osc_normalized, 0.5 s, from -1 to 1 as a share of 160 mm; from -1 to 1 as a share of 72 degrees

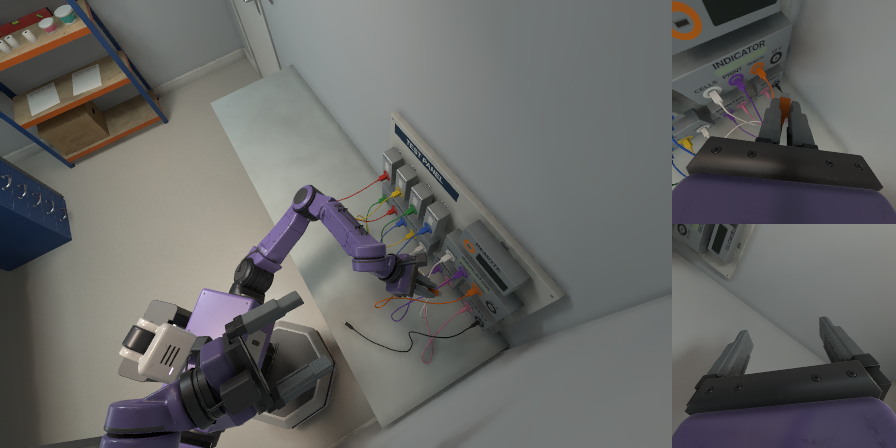R 406 62 784, 71 69 -16, -43 60 68, 94. L 588 279 366, 73 -3 -68, -4 -100 0, 15. Base. Camera 510 17 1235, -21 41 -89, 97 23 -12

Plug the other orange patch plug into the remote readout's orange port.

[0.000, 0.000, 0.000, 0.000, 0.000, 0.000, -1.00, 0.148, 0.365, 0.195, 0.002, 0.000, 0.417, 0.88, 0.000, 0.000, 0.000]
